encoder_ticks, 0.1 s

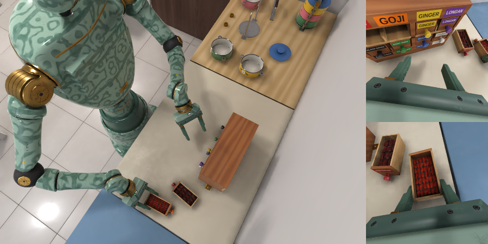R joints 15 54 -41 99 26 -43 60, 496 -349 27, 71 4 -71, 6 -100 0, 57. L joints 37 13 -53 100 36 -80 51, 526 -13 137, 62 -35 -70, -50 -87 -1, 72. Torso joints 386. Base. Camera 656 -298 1090, -20 30 -93, 86 51 -2
2219,2661,1587,3179,2342,1553,2736,57,2474,2193,1450,3182,2463,1134,2628,72,386,0,0,2048

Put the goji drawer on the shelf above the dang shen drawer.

2220,2659,1586,3175,2342,1555,2734,17,2492,2306,1420,3237,2603,1237,2461,72,387,0,0,2048
